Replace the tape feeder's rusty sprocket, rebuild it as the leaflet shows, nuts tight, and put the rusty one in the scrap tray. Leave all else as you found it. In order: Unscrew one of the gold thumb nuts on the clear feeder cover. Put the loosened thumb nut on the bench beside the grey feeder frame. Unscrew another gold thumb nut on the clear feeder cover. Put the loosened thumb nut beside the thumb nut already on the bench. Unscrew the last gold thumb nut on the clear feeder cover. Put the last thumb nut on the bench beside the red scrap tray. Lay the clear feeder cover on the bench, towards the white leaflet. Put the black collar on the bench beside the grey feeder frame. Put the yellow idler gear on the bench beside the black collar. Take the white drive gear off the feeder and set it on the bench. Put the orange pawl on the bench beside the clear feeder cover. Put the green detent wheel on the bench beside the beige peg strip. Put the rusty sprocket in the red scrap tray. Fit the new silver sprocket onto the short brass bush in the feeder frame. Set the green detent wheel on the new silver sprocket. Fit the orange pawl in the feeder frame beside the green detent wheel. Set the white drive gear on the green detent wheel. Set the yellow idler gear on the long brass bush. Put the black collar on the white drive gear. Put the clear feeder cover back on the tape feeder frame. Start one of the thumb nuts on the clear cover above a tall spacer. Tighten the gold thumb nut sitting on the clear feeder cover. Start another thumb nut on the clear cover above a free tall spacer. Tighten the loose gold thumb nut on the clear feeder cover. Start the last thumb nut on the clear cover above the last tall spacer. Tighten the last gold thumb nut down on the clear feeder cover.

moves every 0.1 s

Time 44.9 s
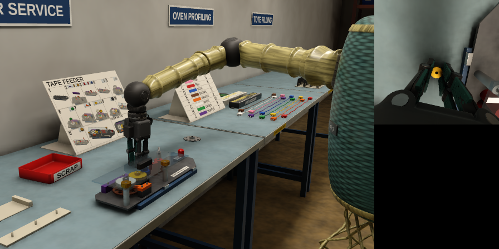C515 R458616565500600500573500432022e545529645

hold
hold
R500500500500500500514
R500500500500500500510
hold
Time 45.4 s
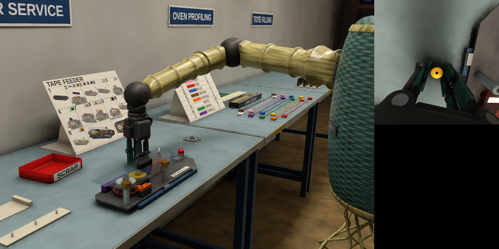C515 R458616566500600499573500432032e545529645

R501498499
R501493499
R500487499
R500479499
